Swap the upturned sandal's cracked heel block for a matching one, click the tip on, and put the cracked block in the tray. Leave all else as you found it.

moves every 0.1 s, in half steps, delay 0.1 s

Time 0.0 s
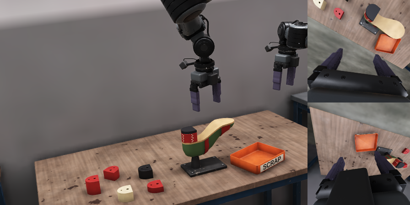C517 R614614626490599500429493430094e688564581 L534612583501600506577496563094e516516512

hold
B500503500
B500511499
B499523498
B498534498
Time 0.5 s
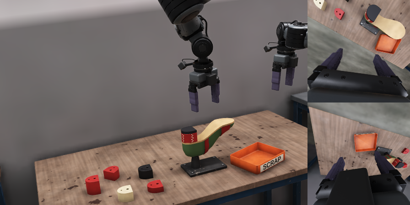C517 R612614625490600500429493430094e687564581 L532612582501600506577495563094e514516512

B498544498
B498551497
B498557496
B498561496
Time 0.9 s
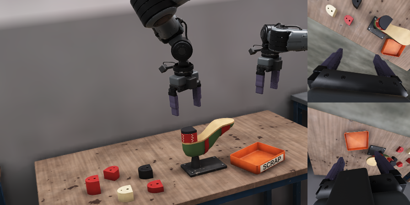C517 R596614619490599500428493431094e670564573 L516612576501600506578496563094e496516506

B498564496
B497564496
B497562496
B498557496
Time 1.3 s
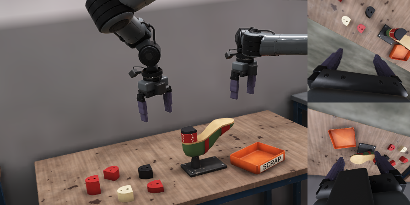C517 R567614608490599500427493432094e644564563 L486612567501600506579496562094e470516498

B498551497
B498544498
B499536498
B499525498
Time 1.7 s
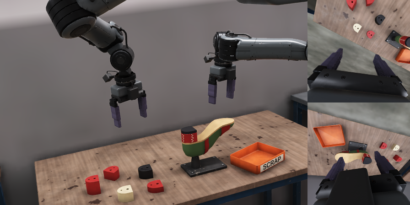C517 R547614600490599501427493432094e622564555 L466612560501600506579496561094e447516491

B500514499
hold
hold
hold
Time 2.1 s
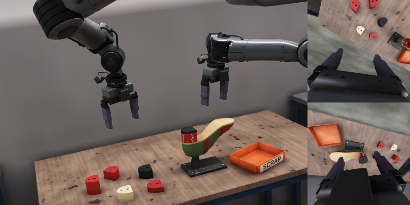C517 R543614599490599501427493432094e615564552 L461612559501600506579496561094e440516489

hold
hold
hold
R500500500503474500500
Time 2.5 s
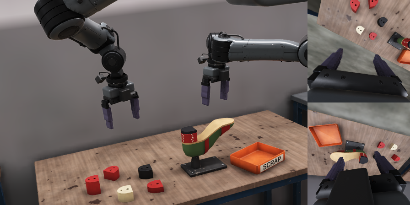C517 R543614599490599501427493432094e616564552 L461612559501600506579496561094e441516489

R500500500506446499500
R500500500507426501500
R500500500508412499500
R500500500508406499500
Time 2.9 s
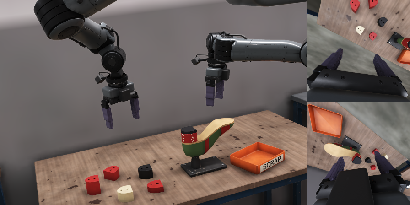C517 R543614599490599500463497407094e617565550 L461612559501600506579496561094e440516489

R500500500510406500500
R500500500510408500500
R501500498508408499500 L502498501
R500500500508408499500 L513490513503502503500
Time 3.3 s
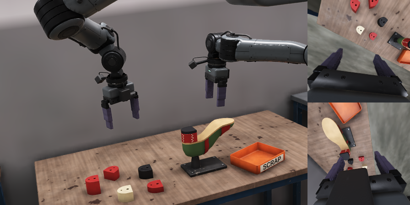C517 R543614599490600501526503404094e619566548 L461612559501600506579496561094e440516489

R500500500510408500500 L527480527506504505500
R502500501507418501500 L543470543509506508500
R502498504506434499500 L552462556511508509500
R509482515509456495500 L559456564512510510500e507524555
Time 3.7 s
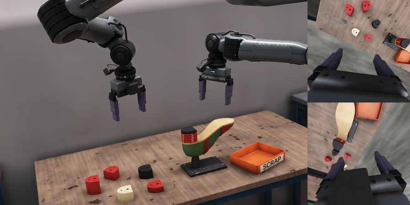C517 R543614599490600500581508442094e620566545 L467607564497599511581496558094e441518492

R518464528514472493500 L563452565514510511500e503508569
R524452540518476491500 L563450568515510513500e504502581
R527448543520476491500 L566452567515510510500e506498590
R527446546520474491500 L565452566515510510500e511492597
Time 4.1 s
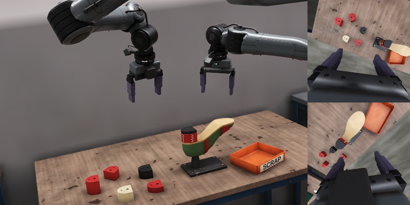C517 R546607604494599508595508468094e624566551 L481597579490597522586497551094e443522507

R526444547520474491500 L565452566515510510500e513476604
R524444546521474494500 L565452569515510510500e514452615
R524444546522474495500 L565450569515510510500e519438619
R524444546522474495500 L563450565515510510500e530432615
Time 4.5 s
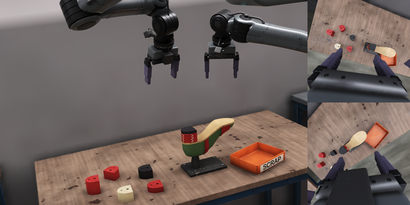C517 R553593616497597526600505492094e631564561 L497585596484592536590498543094e446516530

R524444546523474498500 L563450565515510507500e541432604
R524442546523474498500 L562452564515510507500e548436593
R523444545523472498500 L560456560515508507500e552436584
R521444543523474501500 L547464547511508506500e546442564
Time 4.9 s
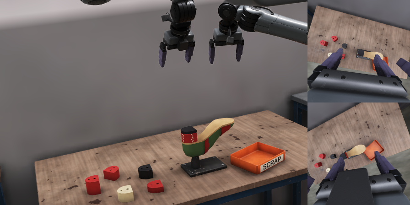C517 R558580626492591542599502513094e638563567 L511574610482586548593499536094e454501554

R521446541522476502500 L533474532507506504500e534454541
R518454535519478502500 L517488517504502501500e516474521
R511466527513484503500 Le506496505
R506482515509492502500
